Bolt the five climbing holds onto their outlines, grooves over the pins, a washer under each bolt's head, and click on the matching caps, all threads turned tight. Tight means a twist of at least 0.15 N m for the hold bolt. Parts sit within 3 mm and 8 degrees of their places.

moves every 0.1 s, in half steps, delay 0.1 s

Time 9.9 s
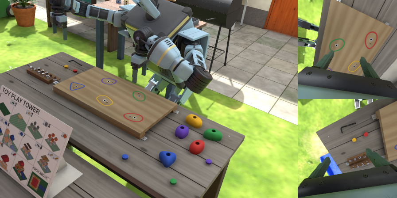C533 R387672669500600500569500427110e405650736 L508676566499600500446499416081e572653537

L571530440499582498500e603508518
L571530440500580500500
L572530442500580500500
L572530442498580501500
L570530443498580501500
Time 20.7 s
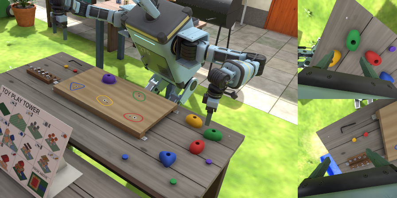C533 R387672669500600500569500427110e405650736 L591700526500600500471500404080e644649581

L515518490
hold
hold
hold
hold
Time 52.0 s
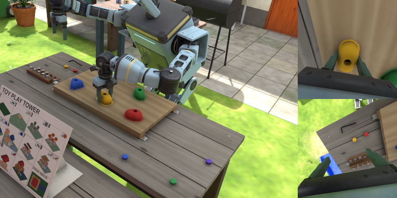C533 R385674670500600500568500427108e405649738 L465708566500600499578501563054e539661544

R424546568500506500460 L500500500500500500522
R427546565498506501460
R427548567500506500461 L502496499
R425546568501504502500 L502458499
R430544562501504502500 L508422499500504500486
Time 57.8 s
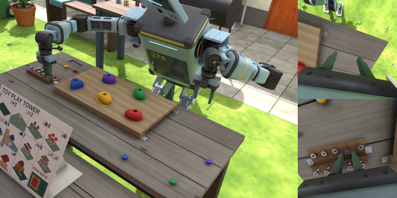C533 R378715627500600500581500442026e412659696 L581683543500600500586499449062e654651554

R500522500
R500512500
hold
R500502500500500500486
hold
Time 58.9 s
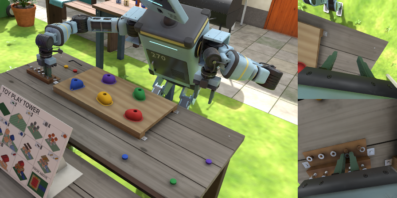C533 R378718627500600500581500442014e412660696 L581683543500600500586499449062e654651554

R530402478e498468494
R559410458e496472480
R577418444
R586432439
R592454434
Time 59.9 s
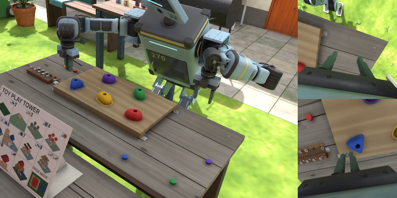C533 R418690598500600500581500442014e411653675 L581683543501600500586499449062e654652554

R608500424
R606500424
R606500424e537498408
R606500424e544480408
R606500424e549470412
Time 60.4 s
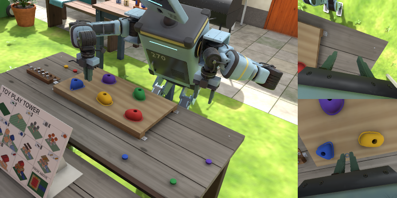C533 R449690575500600500581499442014e421651645 L581683543501600500586499449062e654651554

R606500424e558480413
R605498423e570490410
R606502424e578494414
R606500424e585492420
R606498424e593492425
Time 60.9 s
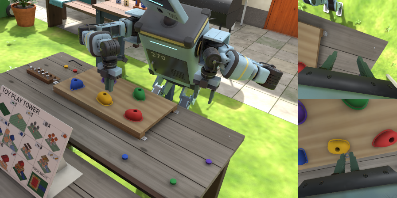C533 R478690555501600500581499442014e440648621 L581683543501600500586499449062e654651554

R605498427e601492433
R598500432e605490440
R583500442
R565500453
R543498466
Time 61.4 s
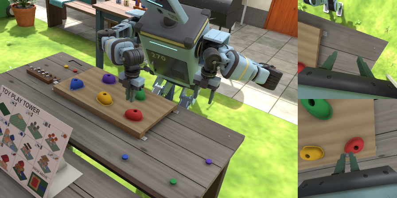C533 R500690539501600500581500442014e462646608 L581683543501600500586499449062e654652554

R526500479
hold
R504500499
R498500501497500499500
hold
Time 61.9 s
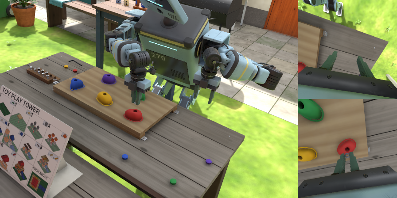C533 R505690535501600500581499442014e472645604 L581683543500600500586499449062e654652554

hold
R502534499501500502500
R502562499
R500556500
R498530501
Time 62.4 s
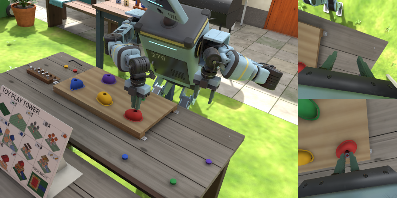C533 R505699535501600499581499442014e470651604 L581683543500600500586499449062e654652554

R501514502
hold
hold
hold
R499500498500480500500
R499500498502464499500
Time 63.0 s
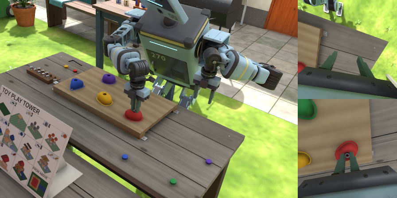C533 R505701536501600499582499443014e470652604 L581683543500600500586499449062e654652554

R500500500502472499500e504492499
hold
hold
hold
hold
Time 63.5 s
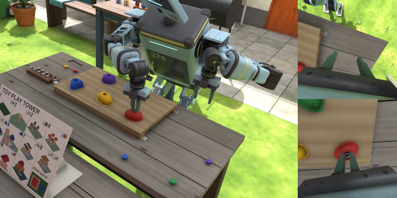C533 R505700535501600500590499457014e471651604 L581683543500600500586499449062e654651554

R500500500498500501504
hold
R496496501500500500505
R476480516
R448466533500502500500
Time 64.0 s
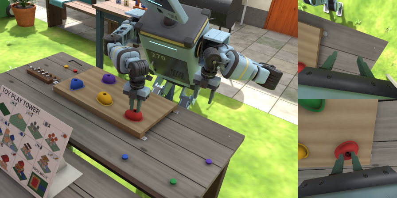C533 R504700536501600500590499457024e470651605 L581683543500600500586499449062e654651554

R417472552500504500500
R398490563500506500500
R389500569502506499500e392504564
R390500571502504499500e399502572
R390500571502504499500e406502579
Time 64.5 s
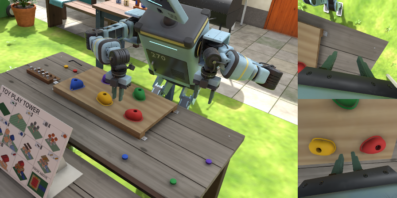C533 R477695553500600499588499453024e440650620 L581683543500600500586500449062e654651554

R390502571502506499500
R388500570
R390500571500504500500
R390500571501506502500e442500589
R390500571503506501500e450496592
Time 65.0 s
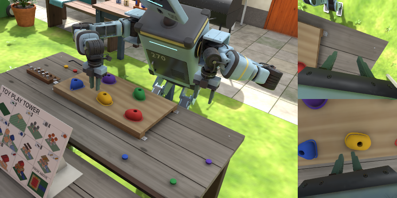C533 R451695570500600499586499450024e424652639 L581683543500600500586500449062e654652554

R389500569502504499500
R389502569500504500500
R390500571500506500500
R392498570
R392500570500504500500e483494573
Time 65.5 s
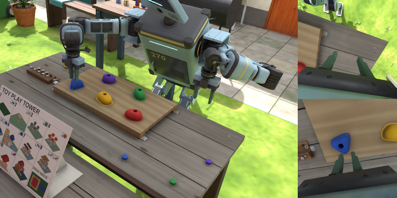C533 R421695589500600499584499446024e413652663 L581683543500600500586499449062e654651554

R389502569501506502500e488492569
R391504568501506502500
R395512567500504500500
R404532561
R416546554
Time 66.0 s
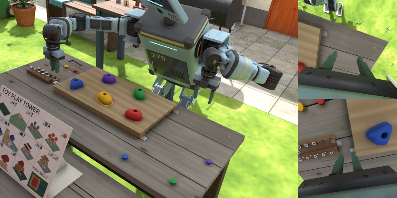C533 R390699609500600499582499442024e411653683 L581683543500600500586499449062e654652554

R442542538
R464530523501502502500
R484514508
R495504504
hold
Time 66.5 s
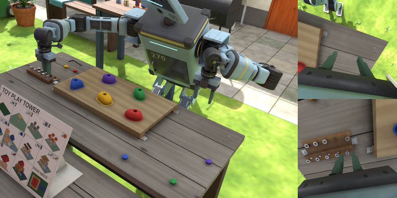C533 R381705615499600500581500442024e411655686 L581683543500600500586499449062e654652554

hold
R502510499
R500518500
R500522500
R500522500
hold
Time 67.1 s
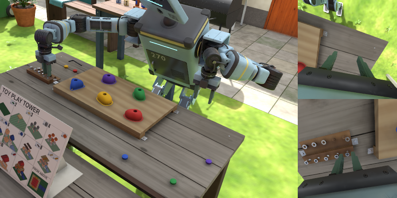C533 R381709615499600500581500442024e411657687 L581683543500600500586499449062e654652554

R500504500500500500484
hold
hold
hold
R500494500
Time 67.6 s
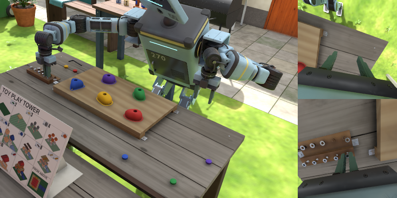C533 R381710615499600500581500442011e411657687 L581683543500600500586499449062e654652554

R500470500e499484498
R505440496e499474498
R528418483
R555416466
R580430447
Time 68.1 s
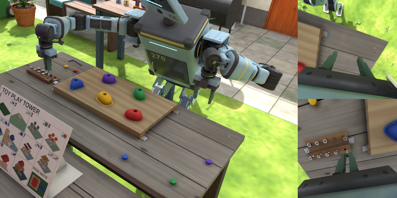C533 R385697613499600499581500442011e411653686 L581683543500600500586499449062e654652554

R596456439
R603480434
R606494431e508492437
R610500429e511492434
R612500429e516494425
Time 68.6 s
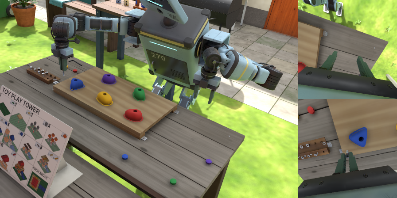C533 R414688594499600500581500442011e412649669 L581683543501600500586499449062e654651554

R611502431e521500421
R610500429e526494419
R610502429
R610500429
R610500429
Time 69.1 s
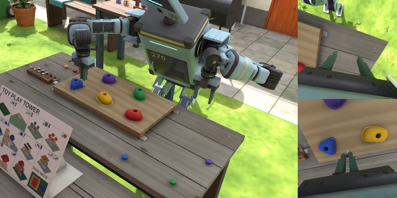C533 R444689575500600500581500442011e420648646 L581683543501600500586499449062e654651554

R609500432
R609500432e562492416
R610500429e569488419
R610500429e581490417
R611500431e591492419
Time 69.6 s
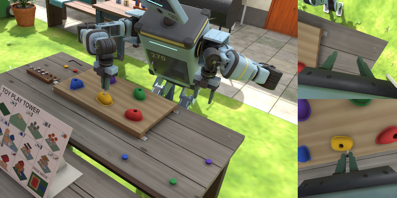C533 R473689556500600500581500442011e438647623 L581683543501600500586499449062e654652554

R611498431e598492427
R609500432e606492435
R598500436e603492449
R584500446
R558500462
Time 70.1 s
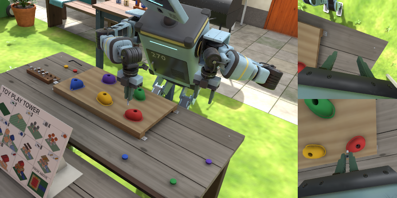C533 R501689539500600500581500442011e465645606 L581683543501600500586499449062e654652554

R536498477
R515500490
hold
R497500499
hold
R498504501
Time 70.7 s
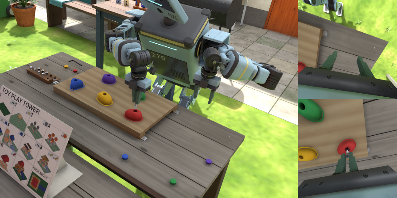C533 R505689536501600500581499442011e472644604 L581683543500600500586499449062e654651554

R500524500
R500544500
R500544500
R500532500
R500530500
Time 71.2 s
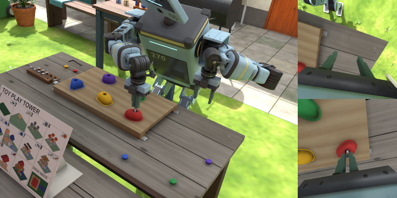C533 R505696536501600500581499442011e471649604 L581683543500600500586499449062e654651554

R500528500
R500518500
R500506500
hold
hold
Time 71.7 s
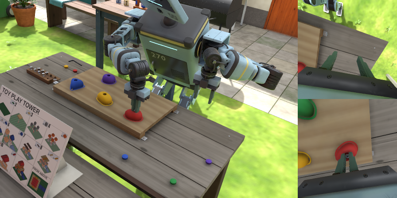C533 R505701536501600500581499442011e470651604 L581683543500600500586499449062e654651554

R500500500
R500498500500500500510
R500496500500500500507
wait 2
R496498501500500500508
R477482518e466486511
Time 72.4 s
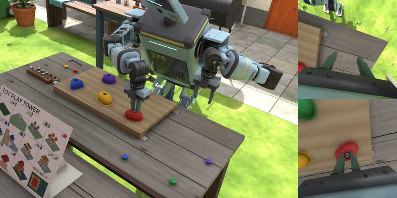C533 R505700536501600500581499442018e470651604 L581683543500600500586499449062e654651554

R450466537e430480525
R421472556e402488540
R404490572e384502560
R395498577e386506570
R393502578e395508577
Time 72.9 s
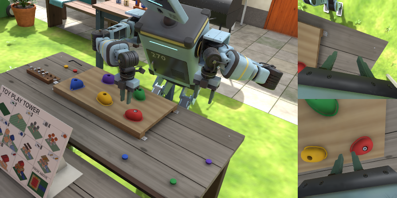C533 R490695547501600499581499442026e451649613 L581683543500600500586500449062e654651554

R394500580
R394502580
R396502579
R395500577e432502595
R395500577e443498595
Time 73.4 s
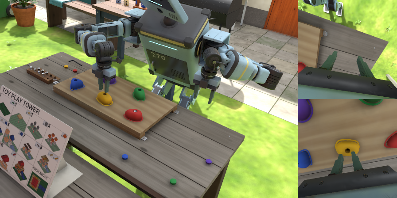C533 R462695568501600499581499442026e426651636 L581683543500600500586500449062e654651554

R395500577e449500601
R395500577
R396502579
R396498579
R396500579
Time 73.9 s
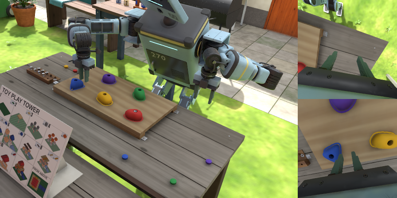C533 R434695589500600499581499442026e413652663 L581683543500600500586499449062e654651554

R395500577e487496589
R397500577e493494582
R397498577e498496578
R395500577
R396504579
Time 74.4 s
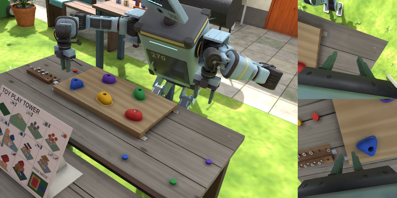C533 R403695612500600499581499442026e411652690 L581683543500600500586499449062e654651554

R399508576
R404524572
R412544566
R430558553
R452560536
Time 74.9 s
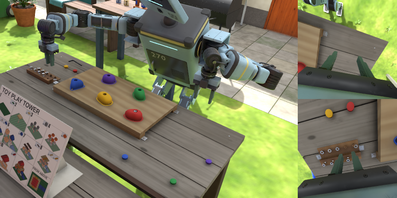C533 R378702632500600500581500442026e412654701 L581683543500600500586499449062e654651554

R476550516
R493534505
R500518500
hold
hold
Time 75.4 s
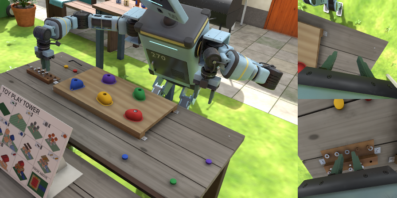C533 R373711635500600500581500442026e413656702 L581683543500600500586499449062e654651554

hold
R500508500
R500518500
R500522500
R500520500
R500514500
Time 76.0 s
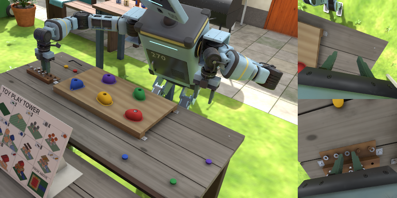C533 R373715635500600500581500442026e413657702 L581683543500600500586499449062e654651554

hold
hold
R500498500500500500486
hold
hold
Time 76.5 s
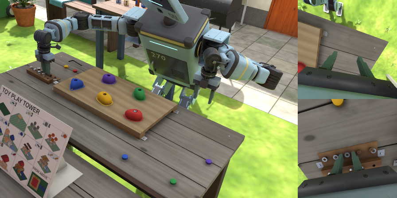C533 R373716635500600500581500442017e413657702 L581683543500600500586499449062e654651554

hold
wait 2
R504462499e497484499
R513422495
R543406483
R576416470
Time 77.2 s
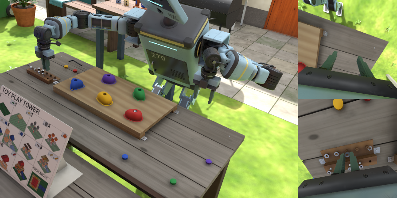C533 R374708634499600499581500442015e412654702 L581683543501600500586499449062e654652554

R595428463
R602440460
R610462457
R617482454e495490470
R622496455
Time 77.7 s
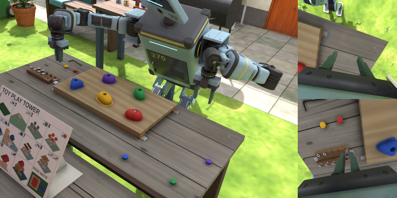C533 R399690625499600499581501442015e412651700 L581683543500600500586499449062e654652554

R623498452
R623502452
R623502452e497496431
R623500452e500492423
R622500455e507490409
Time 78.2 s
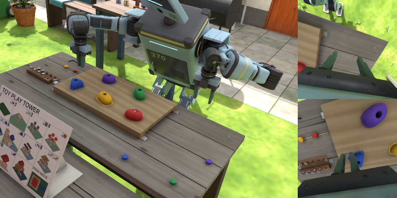C533 R435690611499600500581500442015e411650681 L581683543501600500586499449062e654651554

R621500453
R623500452
R623500452
R622500455e542490387
R622500455e550488391
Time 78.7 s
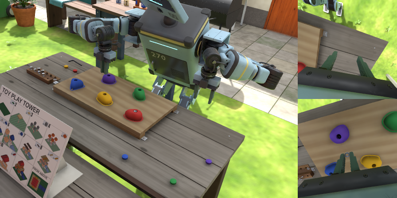C533 R468690599500600500581500442015e417648652 L581683543501600500586499449062e654651554

R622500455e559486393
R617500454
R612500456
R595500463
R575500471
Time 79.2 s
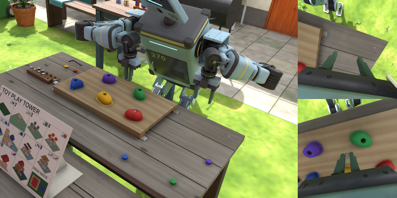C533 R496690588501600500581500442015e432646629 L581683543501600500586499449062e654651554

R548500481
R531500490
R513500495
hold
R500500500
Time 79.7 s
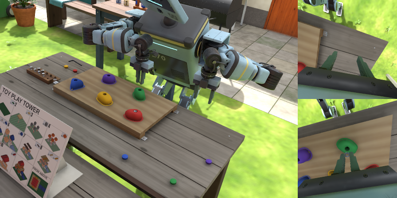C533 R509690583501600500581499442015e441645620 L581683543500600500586499449062e654651554

hold
R500506500
R501532502
R499558503
R498552501
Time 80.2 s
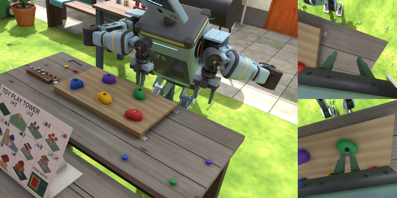C533 R509696583501600500581499442015e441649620 L581683543500600500586499449062e654651554

R500532500
R500514500
hold
R500500500
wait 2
R500498500500508500500
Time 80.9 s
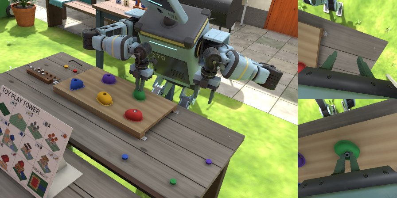C533 R509700583501600500581499442015e441651620 L581683543500600500586499449062e654651554

R501498502500516500500e500494500
R501498502500512500500
R500500500
hold
hold
R500502500500520500500
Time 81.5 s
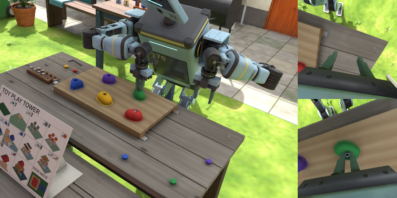C533 R509700584501600500577499436015e441651620 L581683543500600500586499449062e654652554

R498502501498536501500
R498502501498528501500
hold
hold
hold
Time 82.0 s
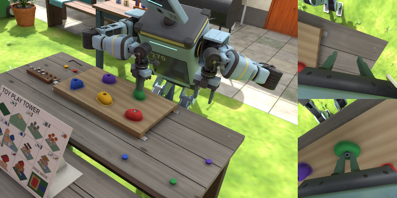C533 R509700584501600499564499423015e440651620 L581683543500600500586499449062e654652554

R500500500500500500510
R500500500500500500504
R496496501500500500509
R473478508502498499500
R442464516502496499500
R406472524500494500500e436482566
R383490531500492500500
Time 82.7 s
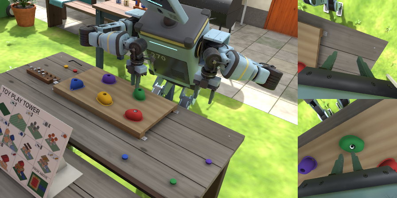C533 R500696586501600500566499424024e436649624 L581683543500600500586500449062e654652554

R374498534500492500500
R374500534502494499500
R374500534500494500500
R374500534501492502500
R374500534501492502500e464500600
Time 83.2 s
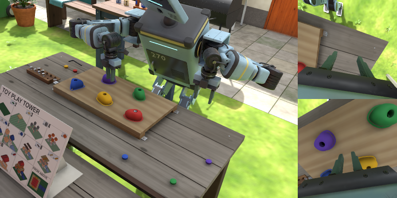C533 R463695596501600499571499430024e416651656 L581683543500600500586499449062e654651554

R374500534500492500500e473496596
R374500534500492500500
R376502533501492502500
R376502533501492502500
R376500533500492500500
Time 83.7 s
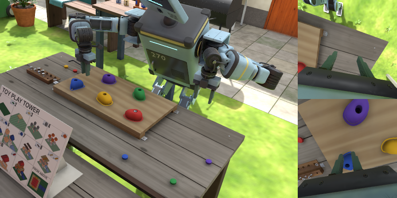C533 R433695604501600499576499435024e411651676 L581683543500600500586499449062e654651554

R374498534500492500500
R374500534501492502500e500494539
R376500533501494502500
R378502533501494502500
R385518530501494502500
